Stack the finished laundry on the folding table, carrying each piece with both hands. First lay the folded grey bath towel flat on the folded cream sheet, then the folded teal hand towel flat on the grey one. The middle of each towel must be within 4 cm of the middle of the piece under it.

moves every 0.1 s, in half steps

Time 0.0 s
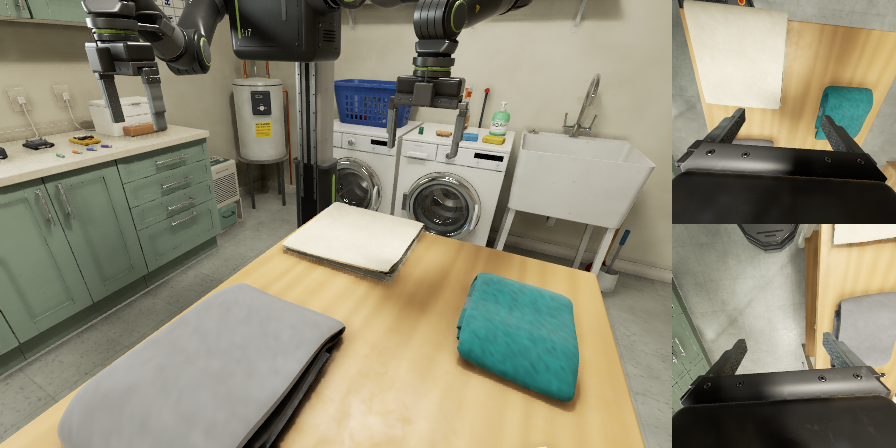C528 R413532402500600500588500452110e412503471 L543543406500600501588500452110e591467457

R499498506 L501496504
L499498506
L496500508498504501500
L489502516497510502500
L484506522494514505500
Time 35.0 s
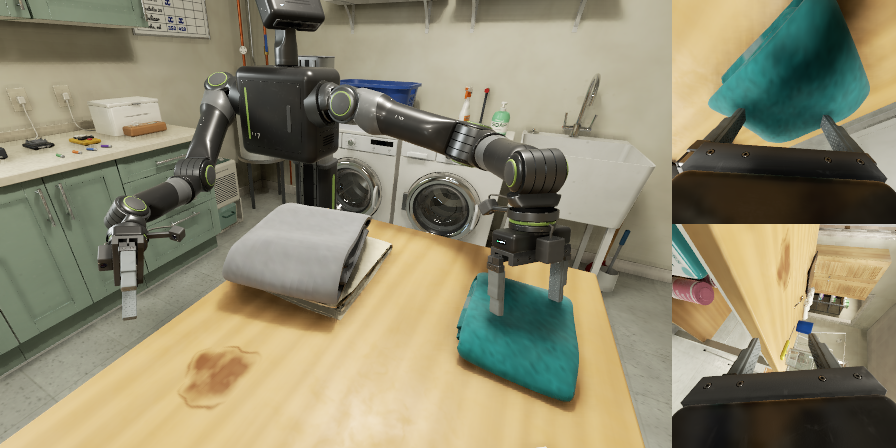C528 R418594354541530414533407483069e402580474 L581593354508596474596500528110e580547442

hold
hold
hold
L499502506
L499508506
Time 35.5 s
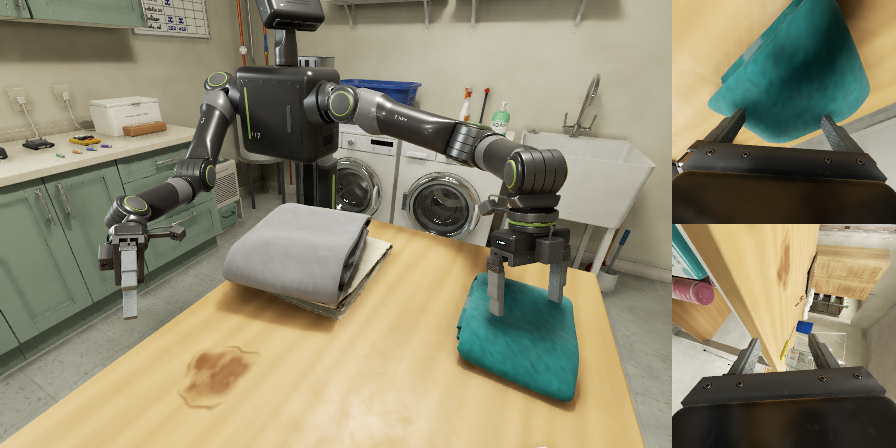C528 R419594354541530414533407483069e403580475 L581594354508596474596500528110e581547442

L499512506
L500514503
L495518504
L488520504
L474522505
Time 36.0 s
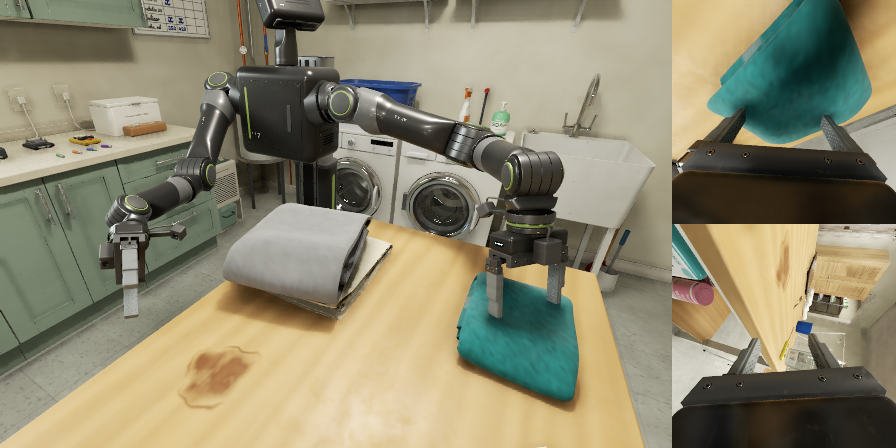C528 R419594354541530414533407483069e403580474 L581594354509596472596499529109e580548442

L454522505
L437522503
L427520500
L422518494
L422518489
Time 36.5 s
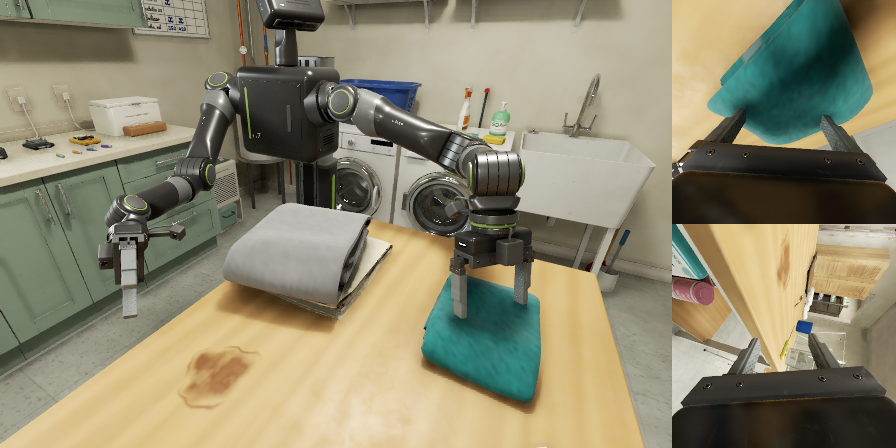C528 R418594354541530414533407483069e402580474 L564594353509596473596499529109e577553439

R503498500 L422518484
L421516479501502502500
L421516472
L425516464
L427516457
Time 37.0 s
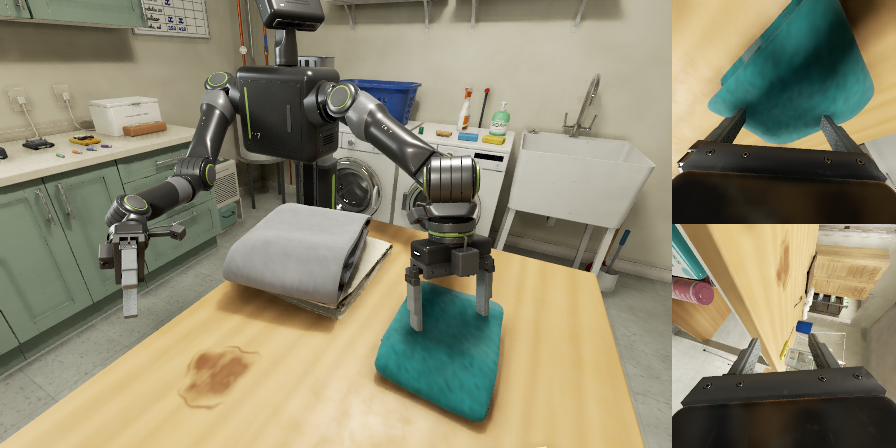C528 R419594354541530414533407483069e403580474 L546594345508596473596500528108e562563428

R498500501 L432516454
L436516448
L441516445
L445518441
L447518440
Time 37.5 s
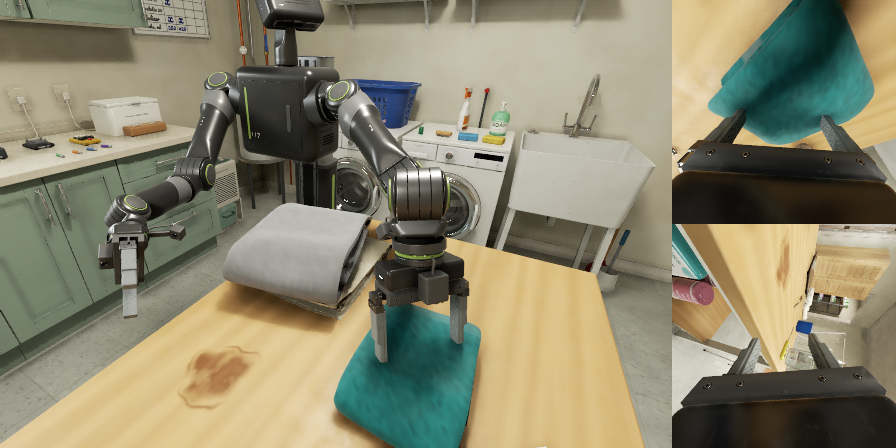C528 R418594354541530414533407483069e402580474 L531594331508596473596500528108e540563416

L447518443497500500500
L446518445494500499500
L443518451492500499500
L435518454488500497500
L428518462485500496500
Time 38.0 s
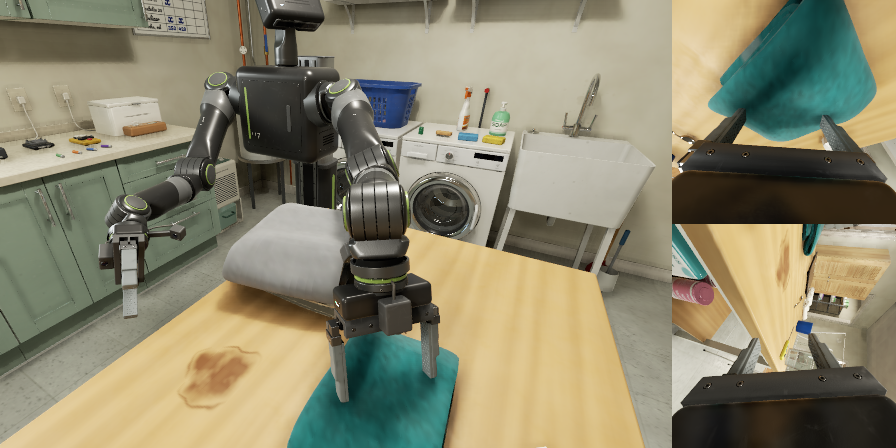C528 R419594354541530414533407483069e403580474 L517594317511594466596500528108e520554408

L423520471486500495500
L418520482489502498500
L417520493492502499500
L414520502
R501498502 L412520514
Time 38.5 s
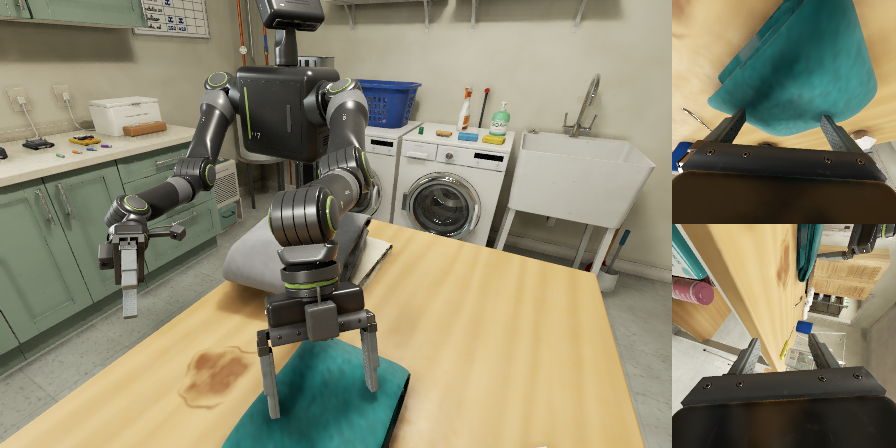C528 R419594354541530414533407483069e403580474 L497594313513590458596500528109e507554407

L412520526506500501500
R500498503 L412522536511502504500
L414522542516502505500
L413522548519500506500
L417524553519502506500
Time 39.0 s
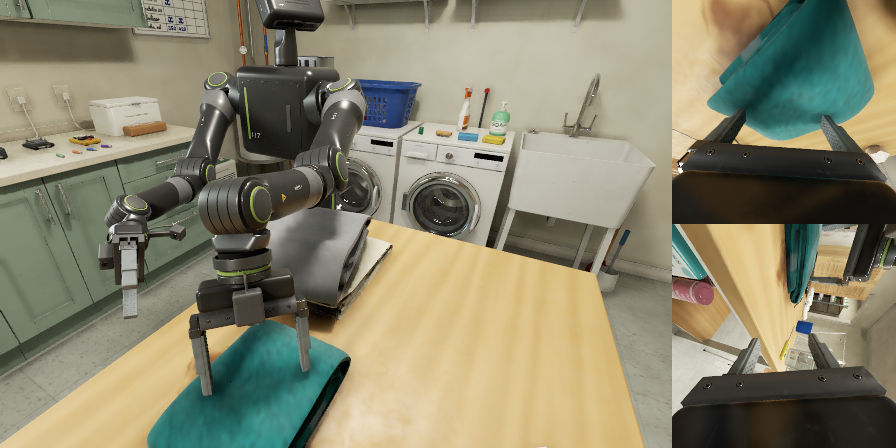C528 R419594354541530414533407483069e403580474 L476594321511593466596500529109e494554408

L423524554518502507500
L424524552515502506500
L424524552514500505500
L426524548511500504500
L430522543510502503500
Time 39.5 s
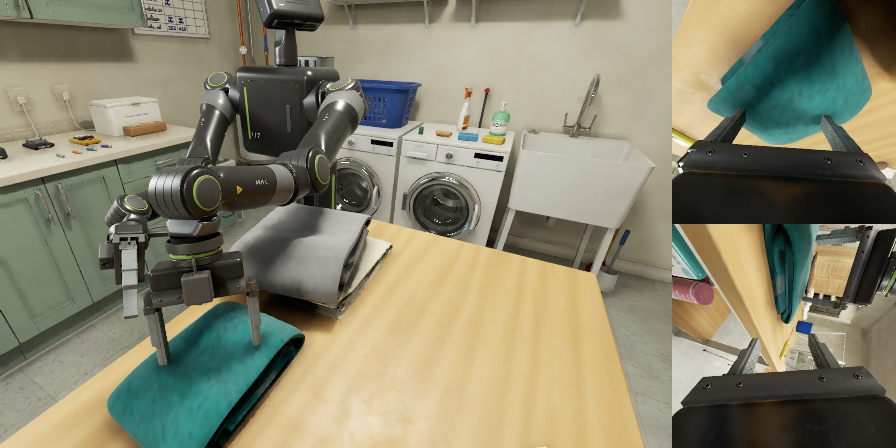C528 R419594354541530414533407483069e403580474 L458594331508596473596500529109e485555411

L435522537508502504500
L441522532
L451522527
L461522522504500502500
L473522518
